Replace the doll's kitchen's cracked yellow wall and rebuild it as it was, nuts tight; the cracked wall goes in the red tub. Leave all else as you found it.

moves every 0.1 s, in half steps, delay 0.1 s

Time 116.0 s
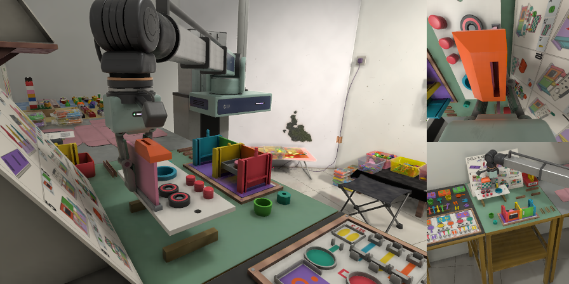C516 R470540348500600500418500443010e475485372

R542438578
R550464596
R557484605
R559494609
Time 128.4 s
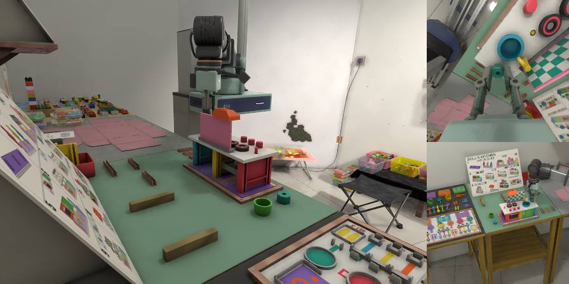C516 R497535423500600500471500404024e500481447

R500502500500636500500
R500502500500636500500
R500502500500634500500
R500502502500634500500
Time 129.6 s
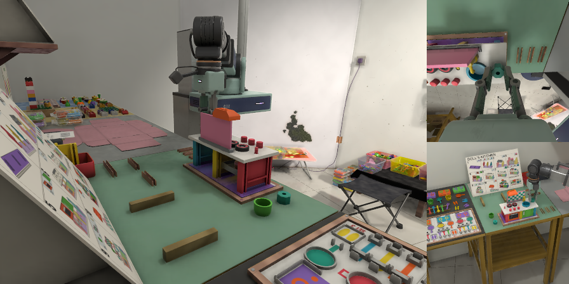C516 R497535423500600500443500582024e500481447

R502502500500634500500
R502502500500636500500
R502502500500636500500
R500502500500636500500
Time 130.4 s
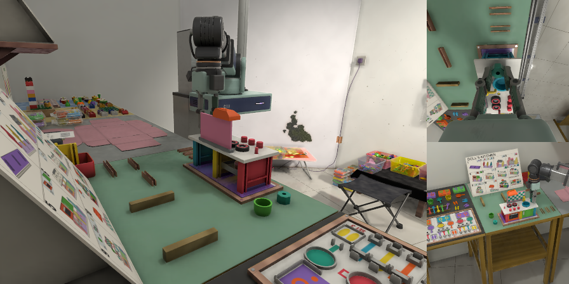C516 R497535423500600500587500550024e500482447

R500502498500570500510
R500502498500538500507
hold
hold
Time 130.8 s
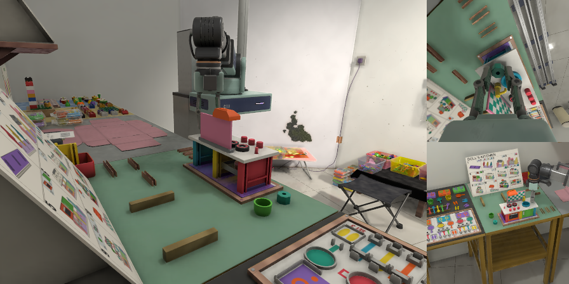C516 R497536423500600500599500512029e500482447

R500500500500492500500
R500500500500452500500
R500498500500408500500
R500498502500376500500
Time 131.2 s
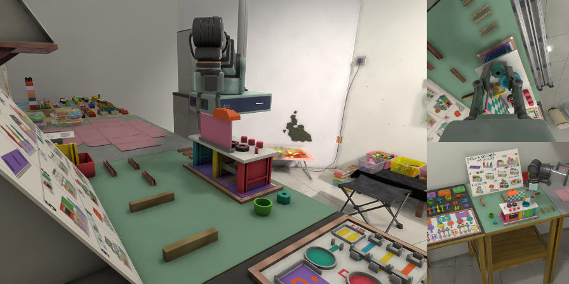C516 R497536423500600500597500524031e500482447

R500498500500362500500
R500500500500358500500
R500500500500356500500
R500500500500356500500
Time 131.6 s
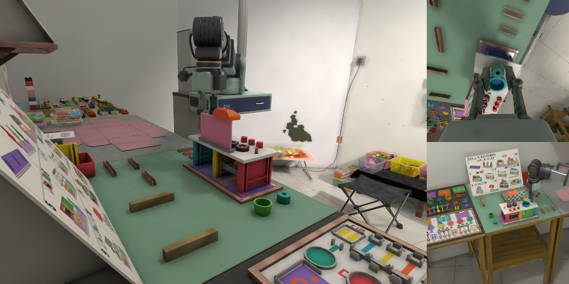C516 R497535423500600500552500585031e500482447

R500500500500356500500
R500500500500356500500
R500500500500356500500
R500500500500356500500
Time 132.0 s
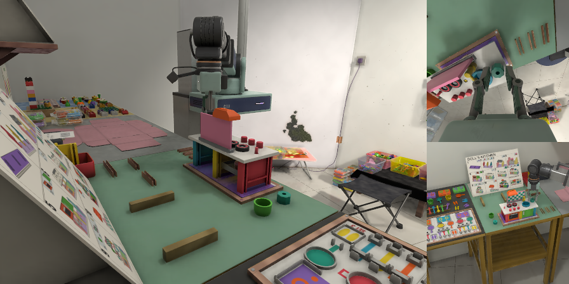C516 R497535423500600500482500598031e500482447

R500500500500356500500
R500500500500356500500
R500500500500356500500
R500500500500356500500
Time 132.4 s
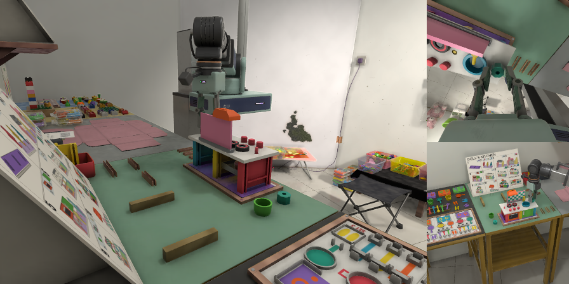C516 R497535423500600500410500544031e500482447

R500500500500356500500
R500500500500356500500
R500500500500356500500
R500500500500356500500
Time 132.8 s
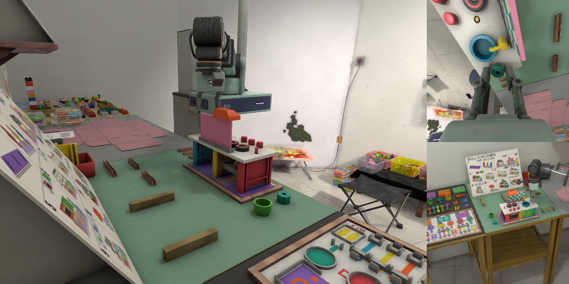C516 R497535423500600500407500463031e500482447

R500500500500356500500
R500500500500356500500
R500500500500356500500
R500500500500356500500
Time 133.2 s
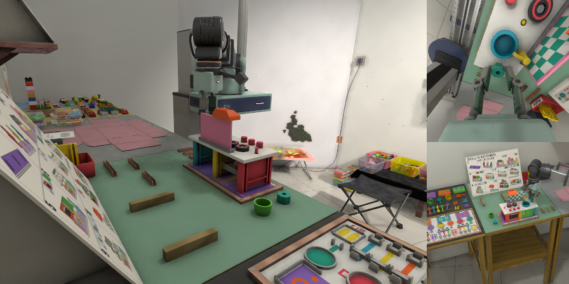C516 R497535423500600500465500406031e500482447

R500500500500356500500
R500500500500356500500
R500500500500362500500
R500500500500390500500
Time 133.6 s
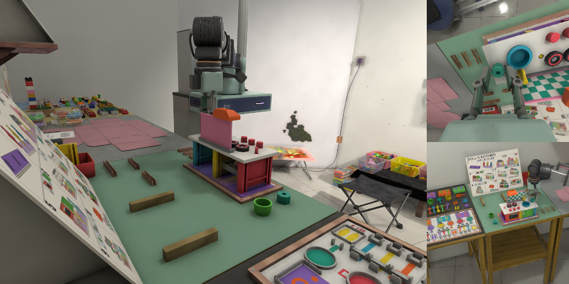C516 R497535423500600500546500411031e500482447

R500500500500426500500
R500500500500462500500
hold
hold
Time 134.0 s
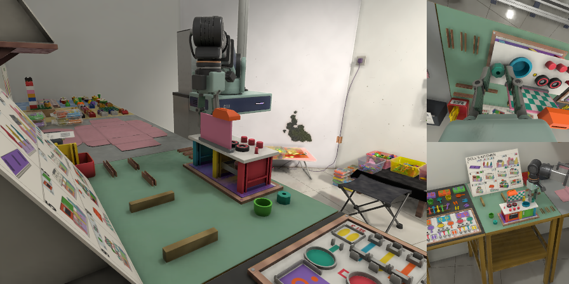C516 R497535423500600500578500438031e500482447

R500500500500498500487
hold
hold
hold
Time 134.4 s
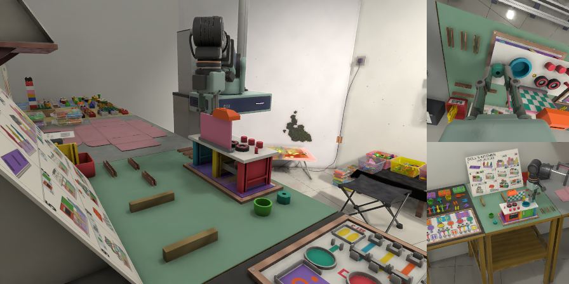C516 R497535423500600500579500439024e500482447

hold
R500500500500502500493
R500500500500500500504
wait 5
R500500500500548500500
R500500500500594500500
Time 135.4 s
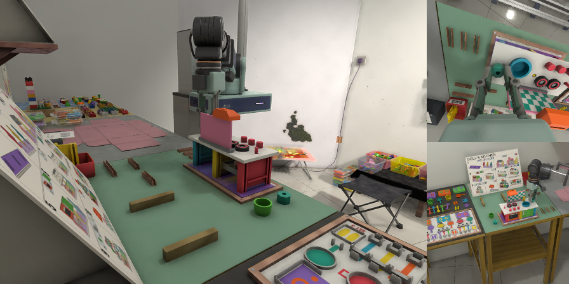C516 R497535423500600500579500439024e500482447

R500502500500630500500
R500502500500640500500
R500502500500642500500
R500502500500644500500
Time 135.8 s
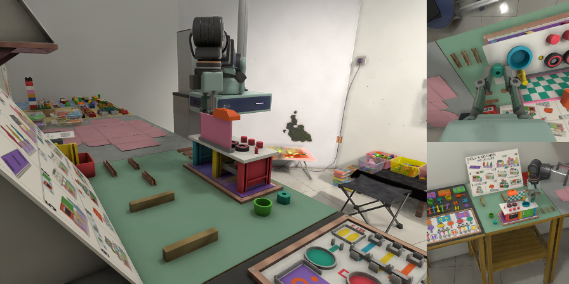C516 R497535423500600500530500404024e500482447

R500502500500644500500
R500502500500644500500
R500502500500644500500
R500502500500644500500
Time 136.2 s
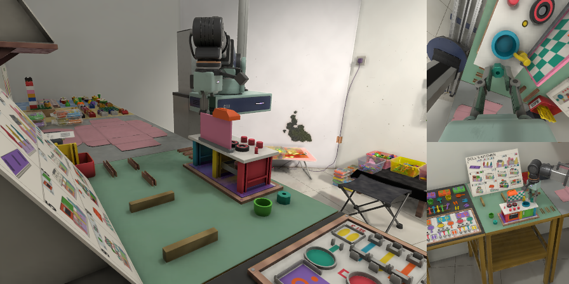C516 R497536423500600500449500414024e500482447

R500502500500644500500
R500502500500644500500
R500502500500644500500
R500502500500644500500
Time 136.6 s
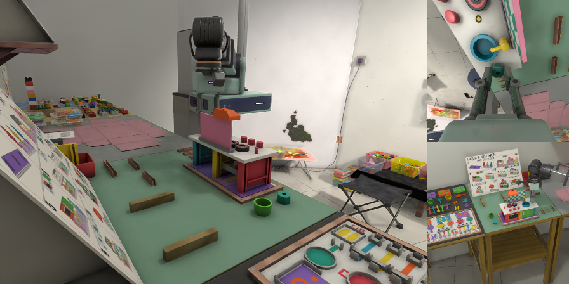C516 R497536423500600500402500480024e500482448

R500502500500644500500
R500502500500644500500
R500502500500644500500
R500502500500644500500
